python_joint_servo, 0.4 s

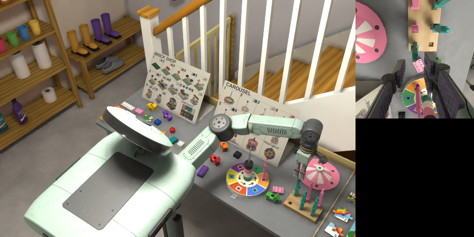R joints 10 112 85 69 71 102 13, 629 -433 186, 0 0 -100, -100 10 0, 30. Torso joints 572. Base. Camera -459 -635 1448, 59 45 -67, 56 -82 -6
arm.servo_j([0.171, 1.947, 1.477, 1.211, 1.244, 1.787, 0.231])
arm.gripper.move(0.030)
torso.move(0.572)
base.move(0.000, 0.000, 0.000)

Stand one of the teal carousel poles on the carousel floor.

arm.servo_j([0.165, 1.938, 1.479, 1.227, 1.250, 1.772, 0.225])
